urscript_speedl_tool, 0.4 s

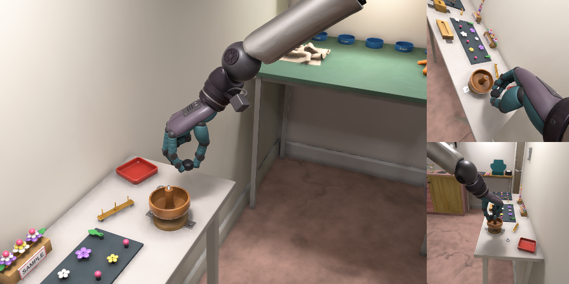R -55 527 803, 0 100 -1, -98 0 -20, 15, tips 16 29 124, 25 60 125, 6 59 124, -10 43 56, -22 42 51. Camera 640, 0 51 86, 100 0 0

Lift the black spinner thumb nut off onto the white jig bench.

speedl(in_tool([-0.013, -0.017, 0.013, 0.01, 0.00, 0.68]), a=5)
rq_move(254)
set_thumb([0.000, 0.000, 0.000])
set_index([0.000, 0.000, 0.000])
set_middle([0.000, 0.000, 0.000])
set_ring([0.000, 0.000, 0.000])
set_little([0.000, 0.000, 0.000])
